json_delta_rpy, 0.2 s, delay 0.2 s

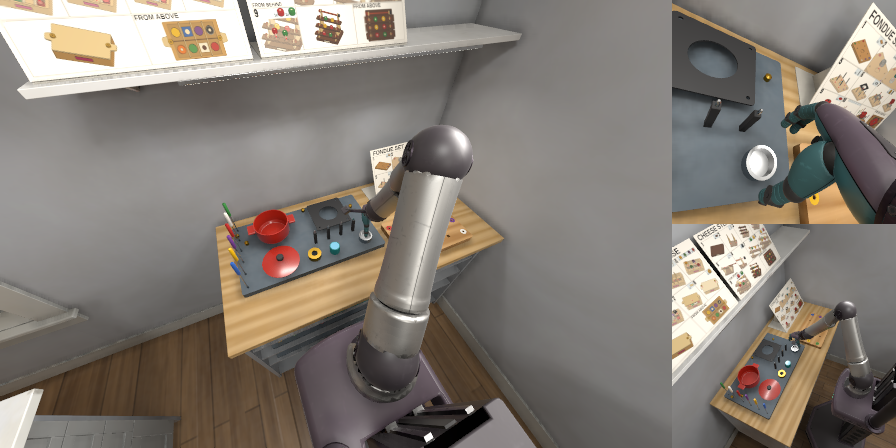R 521 -230 127, -1 0 -100, 90 -44 -1, 84, tips 15 -3 125, 24 97 125, 6 97 125, -10 40 66, -22 39 60. Base. Camera 14 121 832, 60 -26 -76, -39 -92 0

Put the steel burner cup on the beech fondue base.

{"arm": {"position": {"x": 0.3, "y": -1.4, "z": -2.8}, "rotation": {"roll": 0.0, "pitch": -0.1, "yaw": -0.2}}}
